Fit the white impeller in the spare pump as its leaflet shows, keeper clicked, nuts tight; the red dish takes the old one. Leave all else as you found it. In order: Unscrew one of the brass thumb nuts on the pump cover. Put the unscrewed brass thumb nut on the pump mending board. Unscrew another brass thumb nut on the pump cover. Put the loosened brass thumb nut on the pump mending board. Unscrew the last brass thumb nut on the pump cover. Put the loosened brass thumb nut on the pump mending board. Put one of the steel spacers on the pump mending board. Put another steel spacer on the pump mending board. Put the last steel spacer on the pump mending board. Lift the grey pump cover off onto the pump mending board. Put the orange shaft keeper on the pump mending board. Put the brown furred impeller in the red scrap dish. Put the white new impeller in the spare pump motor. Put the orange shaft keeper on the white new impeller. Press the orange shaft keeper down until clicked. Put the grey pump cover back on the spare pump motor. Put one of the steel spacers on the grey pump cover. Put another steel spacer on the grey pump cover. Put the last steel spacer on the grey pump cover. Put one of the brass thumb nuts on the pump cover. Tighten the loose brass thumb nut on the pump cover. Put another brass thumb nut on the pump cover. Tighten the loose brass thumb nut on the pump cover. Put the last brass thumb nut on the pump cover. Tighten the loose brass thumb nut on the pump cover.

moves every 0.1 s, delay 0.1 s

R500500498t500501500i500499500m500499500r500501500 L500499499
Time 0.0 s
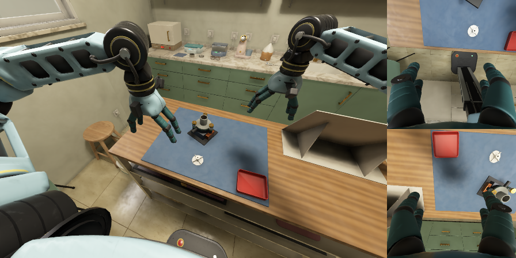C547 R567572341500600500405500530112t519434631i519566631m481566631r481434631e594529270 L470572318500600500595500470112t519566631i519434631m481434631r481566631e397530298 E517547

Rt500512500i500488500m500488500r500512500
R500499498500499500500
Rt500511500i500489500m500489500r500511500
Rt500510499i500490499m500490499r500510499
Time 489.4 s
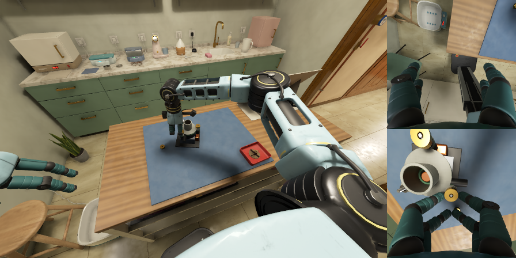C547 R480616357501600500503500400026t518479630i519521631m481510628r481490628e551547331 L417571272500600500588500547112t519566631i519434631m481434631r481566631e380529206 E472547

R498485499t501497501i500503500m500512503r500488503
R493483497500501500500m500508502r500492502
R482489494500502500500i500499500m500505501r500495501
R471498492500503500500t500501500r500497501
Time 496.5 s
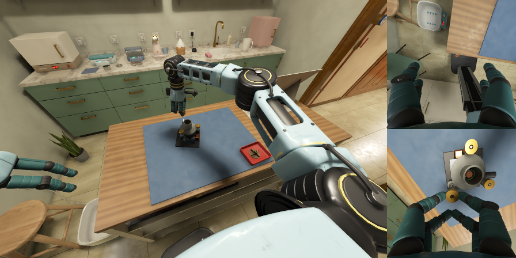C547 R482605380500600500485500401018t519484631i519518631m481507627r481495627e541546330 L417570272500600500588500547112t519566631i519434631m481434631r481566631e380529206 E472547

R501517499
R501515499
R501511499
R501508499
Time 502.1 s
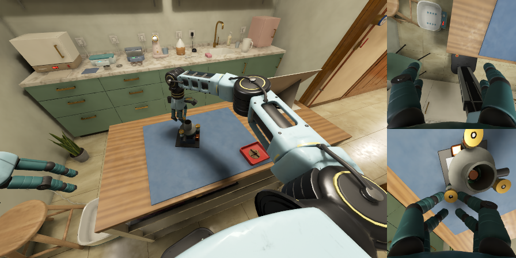C547 R482615381501600500463500407018t518482631i519517631m481511629r481491628e540551330 L417570272500600500588500547112t519566631i519434631m481434631r481566631e380529206 E472547

R507500507500560500500i500481492
R508500506500561500500m500493497r500507497
R509500504500562500500
R510500503500562500500e502496499
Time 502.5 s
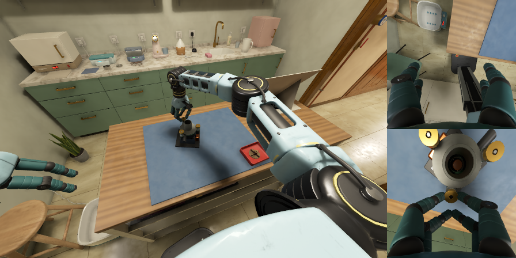C547 R484615383501600500412501452018t518483630i519516630m481507627r481495627e539551330 L417570272500600500588500547112t519566631i519434631m481434631r481566631e380529206 E472547

R511500501500562501500
R511500499500562501500
R511500498500559500500
R508500497500542500500
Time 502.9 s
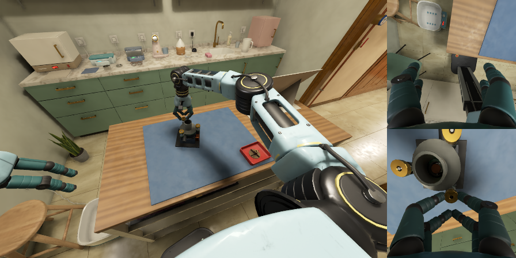C547 R487615384500600500402500522017t518483630i519516631m481507627r481495627e542549330 L417570272500600500588500547112t519566631i519434631m481434631r481566631e380529206 E472547

hold
R502500498500508500500
hold
hold
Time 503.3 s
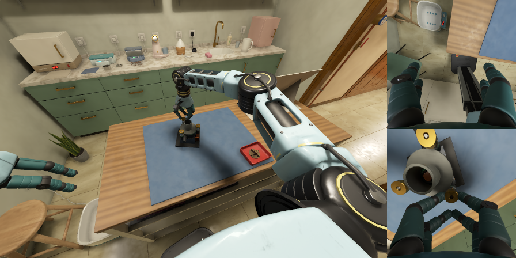C547 R488615383500600499409500541017t518483630i519517631m481507627r481495627e543548331 L417570272500600500588500547112t519566631i519434631m481434631r481566631e380529206 E472547

hold
R501499499500499500500t500506498i500490496m500497498r500503498
R500498499500495500500t500499500i500499500m500501500r500501500
R498498499500478500500t500498500i500502500m500502500r500498500
R495499500500459500500t500496500i500504500m500504500r500496500
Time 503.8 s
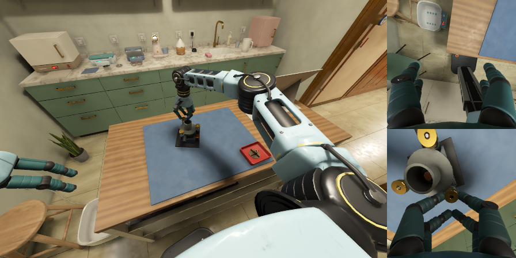C547 R488615383500600499406500534021t518481630i519518631m481508627r481494627e543548331 L417570272500600500588500547112t519566631i519434631m481434631r481566631e380529206 E472547

R492499499501445500500t500496500r500496500
R491499498501440500500t500497500
R491499497501438500500t500501500i500501500
R491499495500437500500t500501500m500507502r500492502
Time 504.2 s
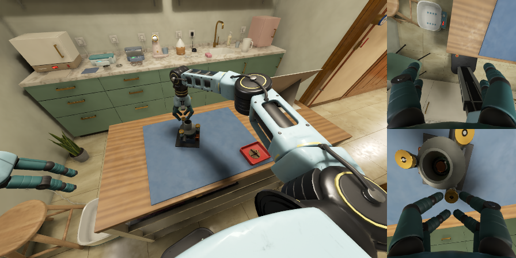C547 R485615383500600500405500470027t518478630i519521631m481511627r481490627e540550330 L417570272500600500588500547112t519566631i519434631m481434631r481566631e380529206 E472547

R493499494500437500500t500500501m500509503r500490503
R494499492500437500500i500501500m500509503r500490503
R495500490500437500500m500506502r500493502
R497500490500441500500m500504502r500495502
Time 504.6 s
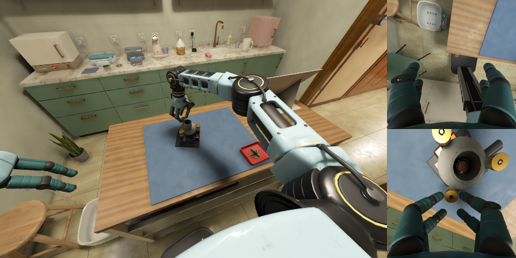C547 R483615381501600500449500414028t518478631i519522631m481520630r481481630e539550330 L417570272500600500588500547112t519566631i519434631m481434631r481566631e380529206 E472547

R498500492500458500500t501499500
R500499496500477500500
Rm500501500
hold
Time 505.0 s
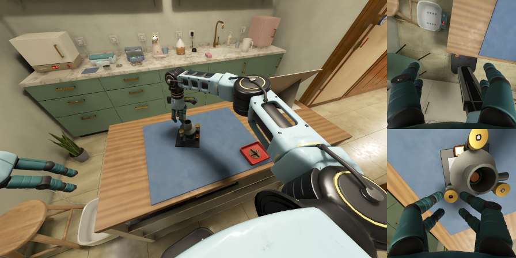C547 R482615380501600500485500401029t519477631i519522631m481522631r481478631e540550330 L417570272500600500588500547112t519566631i519434631m481434631r481566631e380529206 E472547

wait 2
R501500499500501500500t500506500i500495500m500495500r500505500
R501500499500502500500
Rt500506500m500495500r500505500
R501499499501502500500t500501500i500495500m500495500r500505500
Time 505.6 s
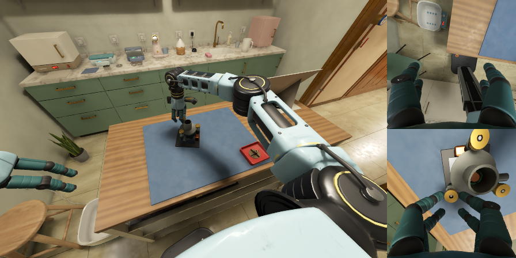C547 R482615380501600500484500401022t519481632i519519631m481519631r481481631e540550330 L417570272500600500588500547112t519566631i519434631m481434631r481566631e380529206 E472547

R501499499501502500500t500504499i500496499m500496499r500504499
R501499499500506501500t500509496i500489496m500490496r500511496
R502500502500522501500t500514494i500482492m500484492r500516492
R504501505500540500500t500515494i500481492m500485493r500515493
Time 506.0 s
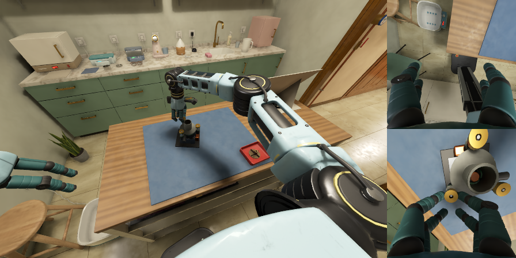C547 R482615380500600500479500402019t519482631i519518631m481512629r481489629e540550330 L417570272500600500588500547112t519566631i519434631m481434631r481566631e380529206 E472547

R505500506500554500500i500481492m500489495r500511495
R507500506500560500500
R508500505500561500500m500493497r500507497
R509500504500562500500e498497500
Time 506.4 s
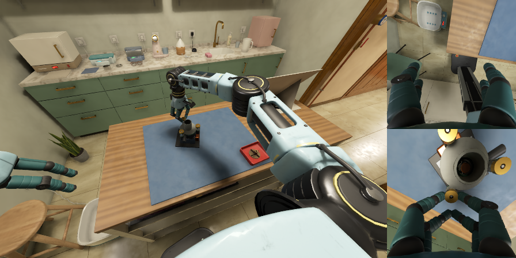C547 R483615382500600500428500431018t519483631i519517631m481506627r481494627e539551330 L417570272500600500588500547112t519566631i519434631m481434631r481566631e380529206 E472547

R510500502500562500500
R511500501500562500500
R511500499500562500500
R510500498500559500500
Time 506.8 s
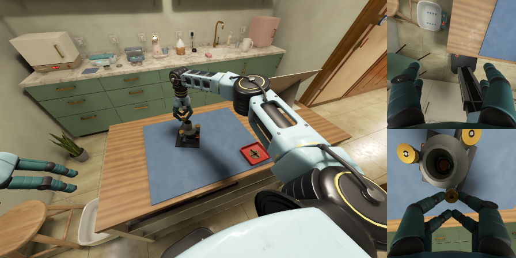C547 R486616384500600499400500495018t519483631i519517631m481506627r481494627e541550330 L417571272500600500588500547112t519566631i519434631m481434631r481566631e380529206 E472547

R508500497500542500500
R505499498500523500500
hold
hold
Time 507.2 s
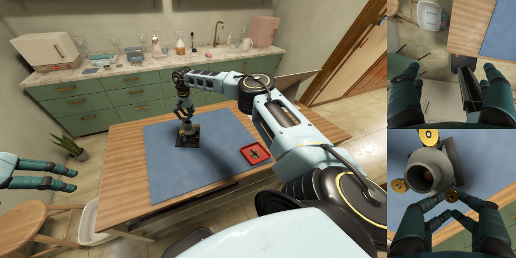C547 R488616383500600499408500540018t519484631i519517631m481506627r481494627e543549331 L417571272500600500588500547112t519566631i519434631m481434631r481566631e380529206 E472547

Rt500509497i500486495m500498499r500502499
Rt500506498i500491497m500503501r500497501
Rt500503500i500495499m500501501r500499501
R500499499500499500500t500501500i500499500m500499500r500501500
R499499499500488500500t500498500i500502500m500501500r500499500
R496499500500469500500t500496500i500504500m500503500r500497500
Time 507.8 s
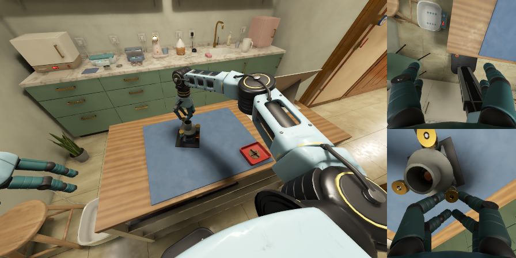C547 R488615383500600499408501540020t519482631i519519631m481508628r481493628e543549331 L417571272500600500588500547112t519566631i519434631m481434631r481566631e380529206 E472547

R493499500500451500500m500504500r500496500
R491499499501441500500t500497500
R491499497501438500500i500500499m500506501r500493501
R491499495501437500500i500500499m500508502r500491502
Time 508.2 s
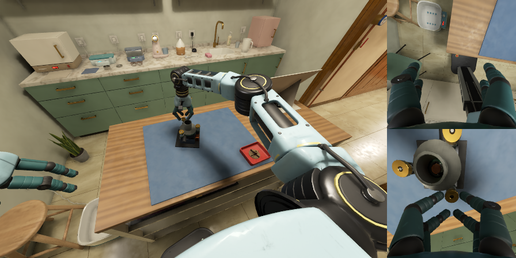C547 R486615384501600499401501487028t519478631i519522631m481511628r481489628e540550330 L417571272500600500588500547112t519566631i519434631m481434631r481566631e380529206 E472547

R492499494500437500500i500501500m500509503r500491503
R493500493500437500500i500501500m500507502r500493502
R495500491500437500500m500505502r500495502
R496499490500437500500
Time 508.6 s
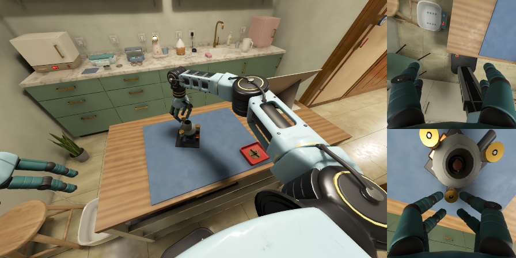C547 R483615382501600500435500424028t519478631i519522631m481520630r481480630e539551330 L417571272500600500588500547112t519566631i519434631m481434631r481566631e380529206 E472547

R498499491500448500500
R499499494500468500500m500501500
Rm500501500r500499500
hold
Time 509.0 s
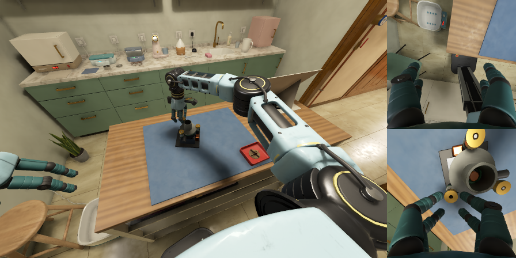C547 R482615380501600500483500401029t519478631i519523631m481522631r481478631e540551330 L417571272500600500588500547112t519566631i519434631m481434631r481566631e380529206 E472547

hold
hold
Rt500505500i500496501m500495500r500505500
R501499499500501500500
R501499499500502500500t500505500m500495500r500505500
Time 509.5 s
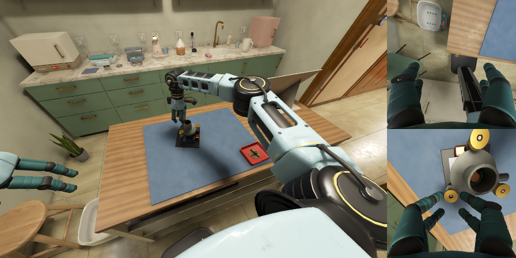C547 R482615380501600500484500401024t519480631i519521631m481520631r481480631e540551330 L417571272500600500588500547112t519566631i519434631m481434631r481566631e380529206 E472547

Rt500499500i500495500m500495500r500505500
R501500499500502500500t500504499i500495499m500497499r500504499
R501500499500506500500t500509497i500488496m500490496r500510496
R503500502500522500500t500514495i500482493m500484493r500516493
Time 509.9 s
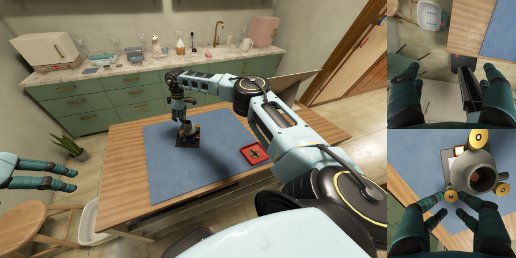C547 R482615380501600500481500402021t519481631i519518631m481514630r481486630e540551330 L417571272500600500588500547112t519566631i519434631m481434631r481566631e380529206 E472547

R504501505500540500500t500514494i500481491m500484493r500516492
R505501506500554500500t500515495i500480492r500512495
R507500506500560500500
R508500505500562500500
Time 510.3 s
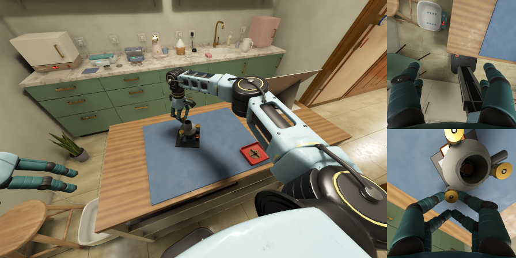C547 R483616382501600500434500425018t518483631i519517631m481506627r481494627e539551330 L417571272500600500588500547112t519566631i519434631m481434631r481566631e380529206 E472547

R509500504500562500500t500514495e501497500 Le500500500
R510500503501562500500
R511500501501562500500
R511500500500562500500
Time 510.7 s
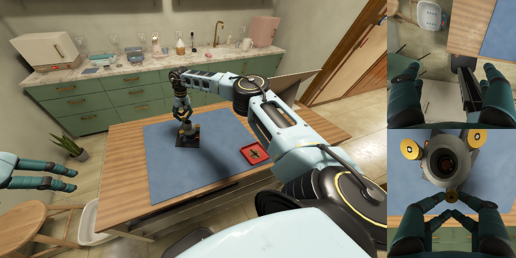C547 R486615383501600500401501486018t518483631i519517631m481506627r481494627e540550330 L417570272500600500588500547112t519566631i519434631m481434631r481566631e380529206 E472547

R511500498500559501500
R508500498500542500500
R505500498500523500500
hold
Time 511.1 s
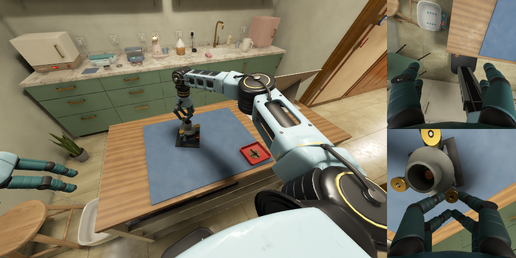C547 R488615383500600500408500539018t518483631i519518631m481506627r481494627e543549331 L417570272500600500588500547112t519566631i519434631m481434631r481566631e380529206 E472547

hold
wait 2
R501499499500499500500t500507498i500489496m500496498r500504498
R500499499500495500500t500499500i500499500m500501500r500501500
R498498500500478500500t500498500i500502500m500502500r500498500
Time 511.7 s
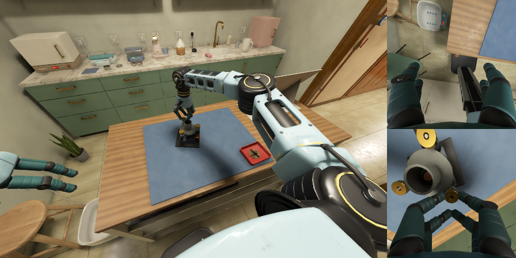C547 R488615383500600499408501540019t518483631i519518631m481506627r481494627e543549331 L417570272500600500588500547112t519566631i519434631m481434631r481566631e380529206 E472547

R494499500500460500500t500496500i500504500m500504500r500496500
R492499500501445500500t500495499i500505499m500508501r500490501
R491499498501439500500t500495500m500510503r500488503
R491499497501438500500t500498500i500501500m500510503r500489503
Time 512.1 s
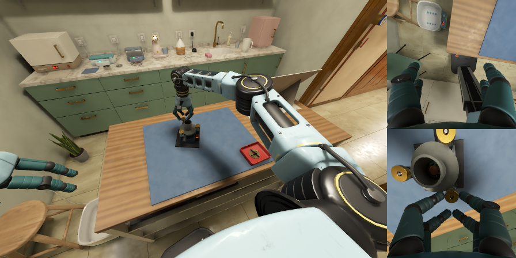C547 R486615383500600499400500496028t518478631i519522631m481512628r481489628e541550330 L417570272500600500588500547112t519566631i519434631m481434631r481566631e380529206 E472547

R492499495500438500500m500508502r500492502
R493500493500437500500m500505501r500495501
R494500492500437500500m500504501
R495500490500437500500r500498501
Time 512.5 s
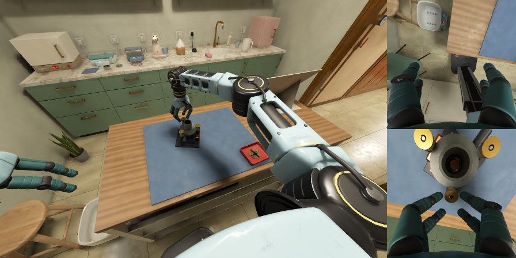C547 R483615382501600500428500431030t518477631i519523631m481521630r481479630e539551330 L417570272500600500588500547112t519566631i519434631m481434631r481566631e380529206 E472547

R496499490500441500500
R498499492500457500500
hold
hold
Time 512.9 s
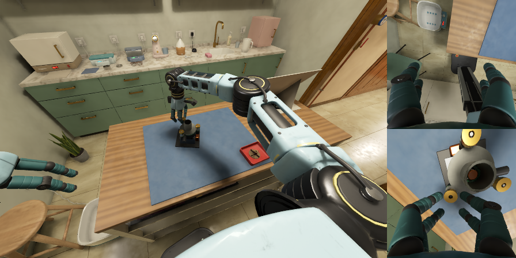C547 R482615380501600500481500402030t518477631i519523631m481522631r481478631e540551330 L417570272500600500588500547112t519566631i519434631m481434631r481566631e380529206 E472547

hold
hold
Rt500504500i500495500m500496500r500506500
R501499499500502500500
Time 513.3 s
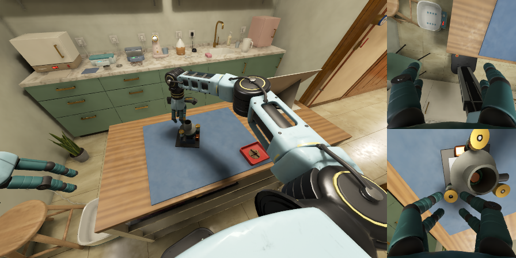C547 R482615380501600500485500401028t518478631i519522631m481522631r481478631e540551330 L417570272500600500588500547112t519566631i519434631m481434631r481566631e380529206 E472547

Rt500504500i500495500m500496500
R501499499500502500500t500499500i500495500m500496500r500505500
R501499499500502500500i500499500m500496500
R501500500500505500500t500502500i500496499m500498500r500503499
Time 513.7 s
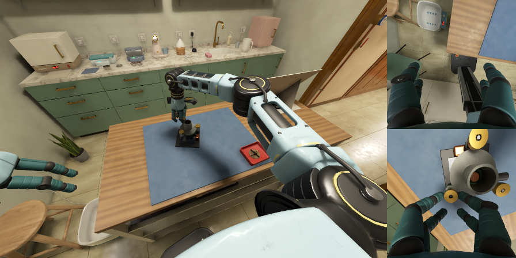C547 R482615380501600500482500402023t518479631i519518632m481517631r481485631e540551330 L417570272500600500588500547112t519566631i519434631m481434631r481566631e380529206 E472547

R502500503500522500500t500508498i500489496m500492497r500509496
R504500505500540500500t500513496i500482493m500486494r500516493
R506500507501554500500t500513495i500480491m500484493r500517492
R507499507501560500500t500513495i500479491m500487494e497498499
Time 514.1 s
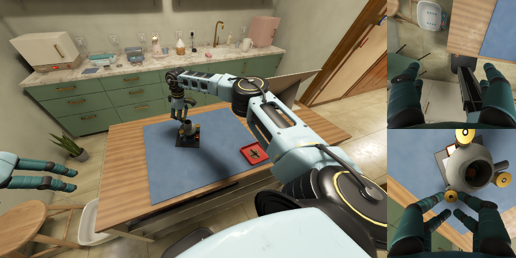C547 R483615381501600500449500414019t518482630i519517631m481508627r481495627e539551330 L417570272500600500588500547112t519566631i519434631m481434631r481566631e380529206 E472547

R508499506501562500500i500479491m500491496e498497499
R510499505500562501500r500508496e501497500
R510499503500562501500t501512496
R511499501500562500500
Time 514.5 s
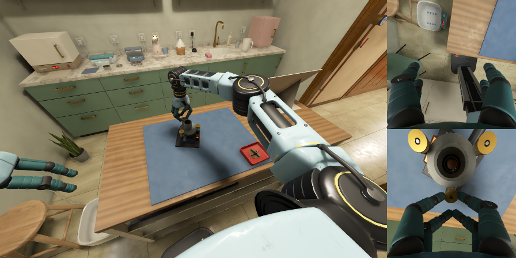C547 R485615383500600500405500469019t518482630i519517631m481507627r481496627e540550330 L417570272500600500588500547112t519566631i519434631m481434631r481566631e380529206 E472547

R511499499500562500500
R511499498500558500500
R508499497500542500500
hold
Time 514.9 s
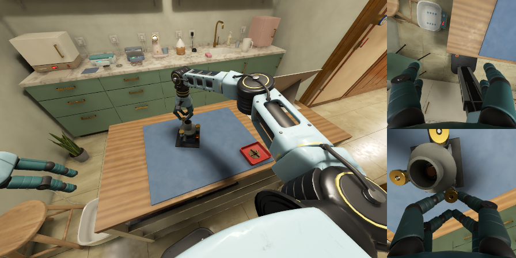C547 R488615383500600500406500534019t519482630i519517631m481507627r481496627e543549330 L417570272500600500588500547112t519566631i519434631m481434631r481566631e380529206 E472547

R503499498
hold
hold
Rt500509497i500484494m500493497r500506497
R501499499500496500500t500503499i500495498m500498499r500502499
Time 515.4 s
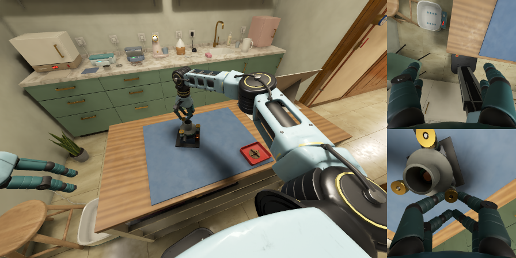C547 R488615383500600500408500540019t519482630i519517631m481507627r481496627e544549331 L417570272500600500588500547112t519566631i519434631m481434631r481566631e380529206 E472547

R498499499500479500500t500499500i500501500m500501500r500499500
R495499500500459500500t500497500i500503500m500503500r500497500
R492499499500445500500t500496500i500503500m500504500r500496500
R491499498500439500500
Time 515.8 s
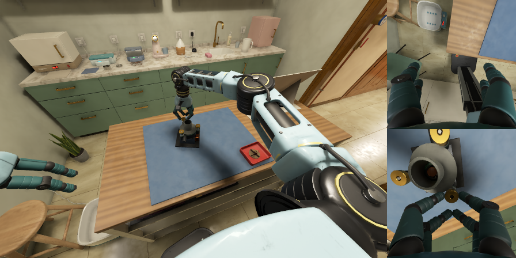C547 R487615383500600500400500505025t519480630i519521631m481510628r481493627e541550330 L417570272500600500588500547112t519566631i519434631m481434631r481566631e380529206 E472547

R491499497500438500500t500499500m500504501r500496501
R491500495500437500500i500501500m500507502r500490503
R493500493500437500500m500508503r500489503
R494500492500437500500t500500501m500508503r500490503
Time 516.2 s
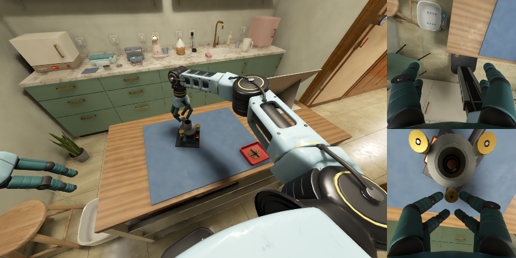C547 R484615382501600499422500438027t519478630i519522631m481516629r481485629e539551330 L417570272500600500588500547112t519566631i519434631m481434631r481566631e380529206 E472547

R495499491501437500500t500499501i500501500m500506502r500493502
R496499490501441500500
R498499492500457500500
R500499495500477500500r500498500
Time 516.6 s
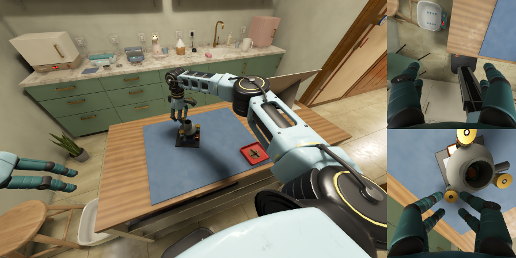C547 R482615380501600500478500403029t519478631i519523631m481521631r481479631e540551330 L417570272500600500588500547112t519566631i519434631m481434631r481566631e380529206 E472547

Rm500501500
hold
hold
Rt500505500i500494500m500495500r500505500
R501499499500502500500
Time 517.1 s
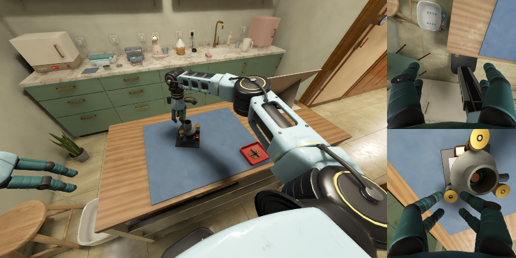C547 R482615379501600500485500401029t519478631i519523631m481522631r481478631e540551330 L417570272500600500588500547112t519566631i519434631m481434631r481566631e380529206 E472547

Rt500505500m500495500
R501500499500502500500t500500499i500495500m500495500r500505500
R501500499500502500500t500504499i500494498m500496499r500504499
R501500500500506500500t500509497i500487495m500490496r500510496
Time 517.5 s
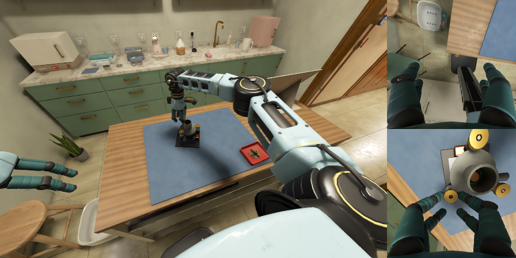C547 R482615380501600500483500401022t519480631i519518632m481516631r481483631e540551330 L417570272500600500588500547112t519566631i519434631m481434631r481566631e380529206 E472547

R502499503500522500500t500514495i500481492m500484493r500516493
R504499505500540501500t500515494i500480491m500485493r500515493
R505499507500554501500t500515495i500479491m500489495r500511495
R507499507500560500500e496498498
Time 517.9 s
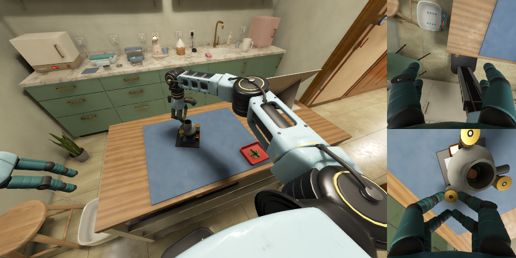C547 R482615381500600500456500410019t519482631i519517631m481506627r481494627e540551330 L417570272500600500588500547112t519566631i519434631m481434631r481566631e380529206 E472547

R508499505500561500500r500507497e496498500
R509499504500562500500e499497500
R510499502500562500500
R511499501500562500500
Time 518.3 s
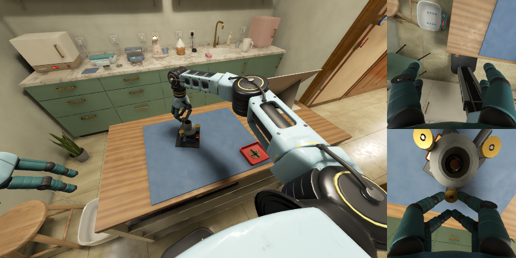C547 R485615383500600500408500461018t519482631i519517631m481506627r481494627e540550330 L417570272500600500588500547112t519566631i519434631m481434631r481566631e380529206 E472547

R511499499500562500500
R511499498500559500500
R508499497500542500500
R505499498500523500500
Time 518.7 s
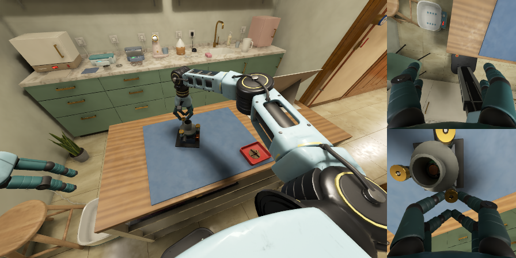C547 R488615383500600500404500529018t519483631i519517631m481506627r481494627e543549331 L417570272500600500588500547112t519566631i519434631m481434631r481566631e380529206 E472547

hold
hold
hold
hold
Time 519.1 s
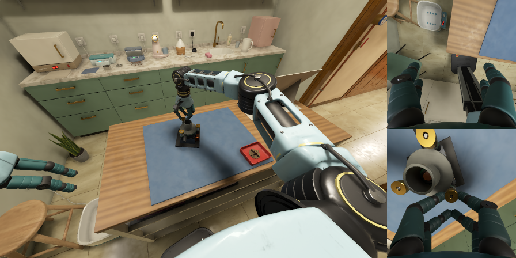C547 R488615383500600500409500541018t519483631i519517631m481506627r481494627e544549331 L417570272500600500588500547112t519566631i519434631m481434631r481566631e380529206 E472547

R501499499500499500500t500507498i500489496m500496498r500504498
R501499499500495500500t499500500i500501500m500500499r500500499
R498499499500478500500t500498500i500502500m500502500r500498500
R495499500500460500500t500496500i500504500m500504500r500496500
R492500499500445500500t500495500i500504500m500505501r500495501
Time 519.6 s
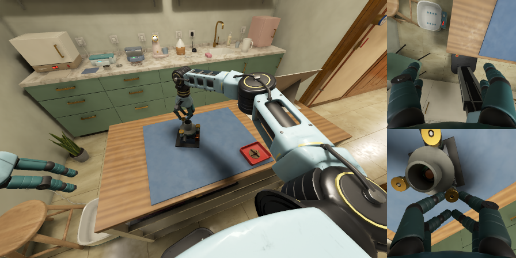C547 R488615383500600500402500522023t518481631i519520632m481508627r481492627e542549331 L417570272500600500588500547112t519566631i519434631m481434631r481566631e380529206 E472547

R491500498500439500500t500497500
R491499497500438500500i500502500m500508502r500492502
R491499495500437500500m500509503r500491503
R492499493501437500500m500509503r500491503
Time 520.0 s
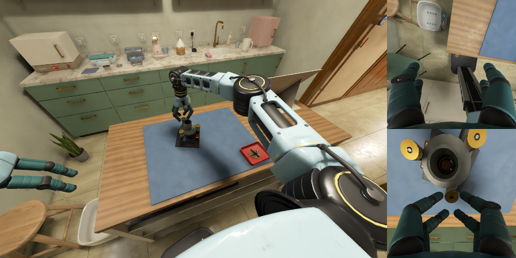C547 R484615383500600499412500453029t518478631i519523632m481515629r481485629e539550330 L417570272500600500588500547112t519566631i519434631m481434631r481566631e380529206 E472547

R494500492501437500500i500499499m500507502
R495499491501437500500r500496501
R497499491500441500500
R498499492500458500500
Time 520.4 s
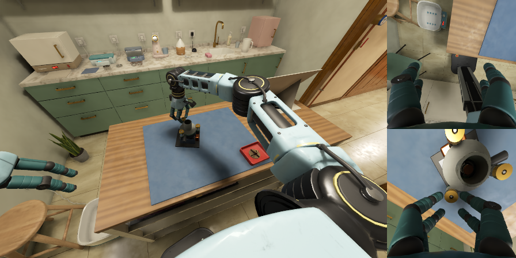C547 R482615381501600500465501406028t518478631i519522631m481521631r481479631e540551330 L417570272500600500588500547112t519566631i519434631m481434631r481566631e380529206 E472547

R500500495500477500500
Rm500501500
hold
hold
